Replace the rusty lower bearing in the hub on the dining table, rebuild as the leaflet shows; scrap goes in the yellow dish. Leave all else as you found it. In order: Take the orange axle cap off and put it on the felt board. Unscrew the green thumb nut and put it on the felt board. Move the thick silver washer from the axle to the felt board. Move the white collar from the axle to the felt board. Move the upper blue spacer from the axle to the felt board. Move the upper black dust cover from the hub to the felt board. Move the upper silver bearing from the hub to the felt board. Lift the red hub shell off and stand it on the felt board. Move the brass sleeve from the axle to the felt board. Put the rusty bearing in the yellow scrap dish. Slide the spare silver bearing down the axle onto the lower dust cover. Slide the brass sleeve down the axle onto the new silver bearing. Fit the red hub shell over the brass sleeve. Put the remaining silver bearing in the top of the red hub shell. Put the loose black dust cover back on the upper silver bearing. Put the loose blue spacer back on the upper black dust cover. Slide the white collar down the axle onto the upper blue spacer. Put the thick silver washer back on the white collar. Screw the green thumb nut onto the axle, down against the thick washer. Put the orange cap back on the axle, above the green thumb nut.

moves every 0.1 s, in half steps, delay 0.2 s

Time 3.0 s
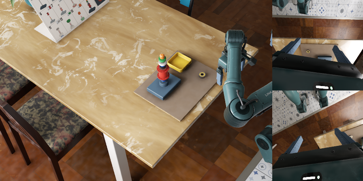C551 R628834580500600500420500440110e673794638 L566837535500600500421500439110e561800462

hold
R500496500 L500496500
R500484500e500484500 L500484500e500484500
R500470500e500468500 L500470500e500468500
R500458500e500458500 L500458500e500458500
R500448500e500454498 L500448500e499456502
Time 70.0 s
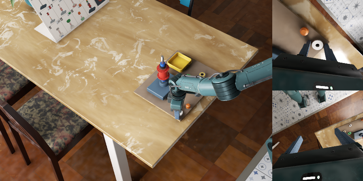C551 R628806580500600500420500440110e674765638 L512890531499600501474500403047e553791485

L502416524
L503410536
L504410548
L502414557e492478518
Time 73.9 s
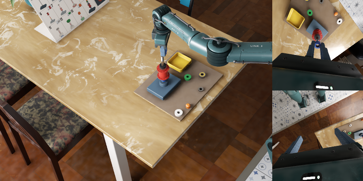C551 R628806580500600500420500440110e674765638 L501831570499600501474501403019e549775512

L573554486
L555578490
L535594493
L520600497e501526506
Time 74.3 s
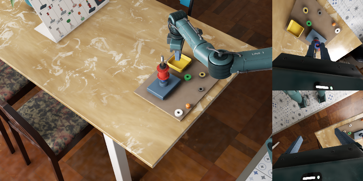C551 R628806580500600500420500440110e674765638 L517839567499600502474501403019e549777498

L512600499
L506600499
L504602499
L502598500
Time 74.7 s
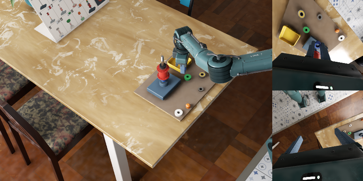C551 R628806580500600500420500440110e674765638 L521860566500600501475501403019e549783498

L502596500
L502584500
L500566500e508524525
L498544500e505516521
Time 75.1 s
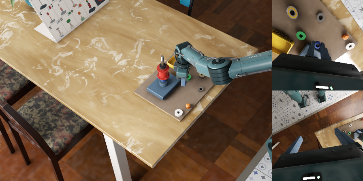C551 R628806580500600500420500440110e674765638 L521882566500600501475501403019e551793504

L499522502
L500508502
hold
hold
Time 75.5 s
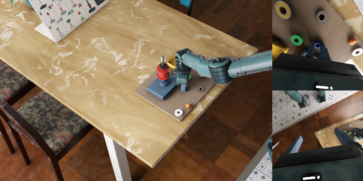C551 R628806580500600500420500440110e674765638 L521890566499600501475501403019e552797508

L500504500500502500529
hold
L500502500500500500500
hold
hold
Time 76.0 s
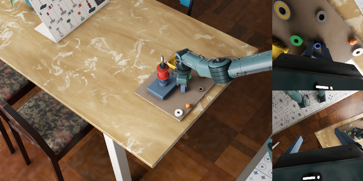C551 R628806580500600500420500440110e674765638 L521891566499600501474501403032e552797508

hold
L500496500
L500478500
L498456500
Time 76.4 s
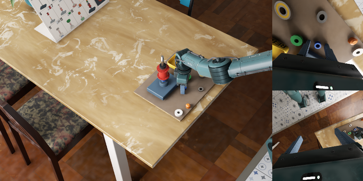C551 R628806580500600500420500440110e674765638 L521891566499600501474501403048e552797508

L496432501
L496416499
L494406500
L490404501
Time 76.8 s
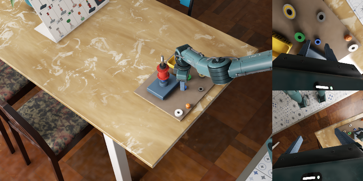C551 R628806580500600500420500440110e674765638 L521882566499600501474501403048e551793505

L482406501
L468412504e494464501
L445434510
L425462515
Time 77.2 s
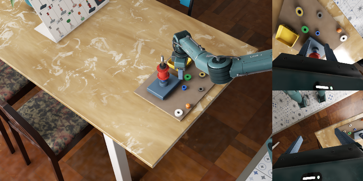C551 R628806580500600500420500440110e674765638 L518861566499600502474501403048e550785500

L426488517
L436504516
L455510511
L475512506
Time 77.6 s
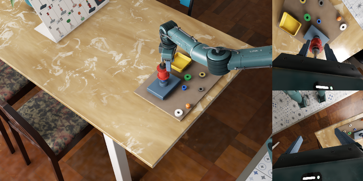C551 R628806580500600500420500440110e674765638 L504851569500600501474501403048e549782509

L488510503
hold
hold
hold
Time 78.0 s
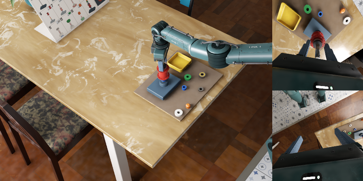C551 R628806580500600500420500440110e674765638 L498853570500600501474501403048e550784517

hold
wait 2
L500500500500500500460
L500500500500500500460
L500500500500500500460
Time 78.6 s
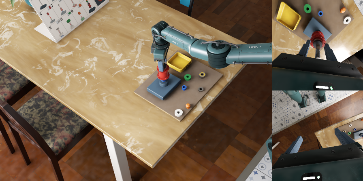C551 R628806580500600500420500440110e674765638 L498853570499600501474501403047e550784517

L500500500500500500467
hold
hold
L500496500
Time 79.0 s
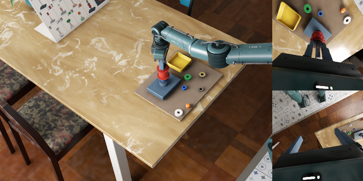C551 R628806580500600500420500440110e674765638 L498853570499600501474501403027e550784517

L500488498
L500474498
L500460500
L500448500
L500438500
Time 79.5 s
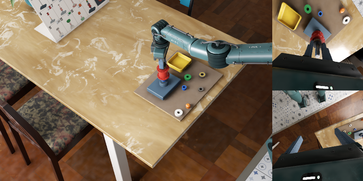C551 R628806580500600500420500440110e674765638 L498850570499600501474501403027e550783516

L500438500
L500448500
L502462491e497478488
L504472474e496482468
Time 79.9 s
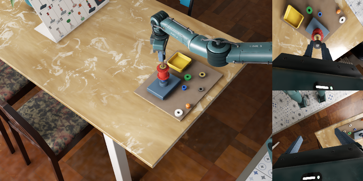C551 R628806580500600500420500440110e674765638 L498838570499600502474501403027e549778514

L507482447e495490439
L509494421e499496414
L509514407e504500404
L511538404
